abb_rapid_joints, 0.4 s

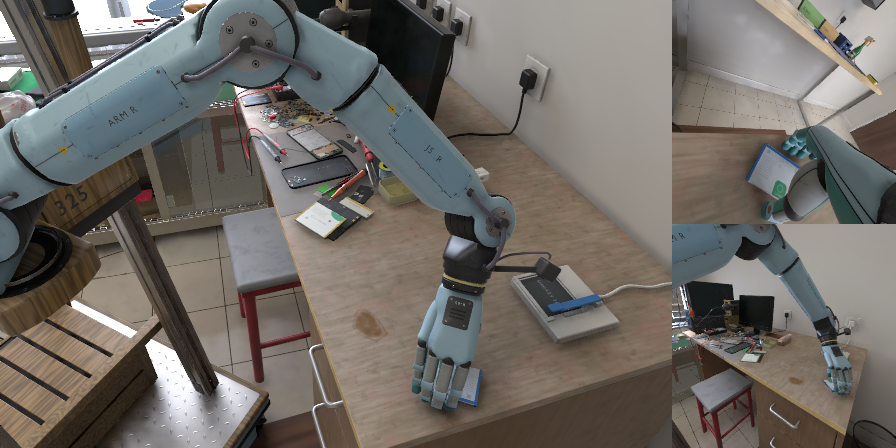R joints -35 55 -11 82 -29 61 129, 843 147 13, 0 0 -100, 13 -99 0, 78, tips 15 1 124, 21 93 125, 4 93 125, -12 94 122, -28 95 107. Torso joints 543. Camera 888 -310 667, -35 67 -65, 89 47 0
MoveAbsJ [-35.5,54.9,-10.6,82.0,-29.5,61.4,129.3], vmax, fine, tool0;
g_MoveTo 77.7;
Set_thumb [15.0,0.5,124.4];
Set_index [21.1,93.3,125.2];
Set_middle [4.0,93.2,125.1];
Set_ring [-12.4,94.1,121.6];
Set_little [-28.1,95.2,107.0];
Set_torso [543.1];

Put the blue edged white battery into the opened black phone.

MoveAbsJ [-35.5,54.7,-10.6,82.2,-29.4,61.3,129.2], vmax, fine, tool0;
g_MoveTo 58.9;
Set_thumb [15.1,11.1,124.4];
Set_index [21.0,82.4,125.2];
Set_middle [4.0,82.9,125.2];
Set_ring [-12.4,84.4,121.6];
Set_little [-27.9,86.2,109.4];
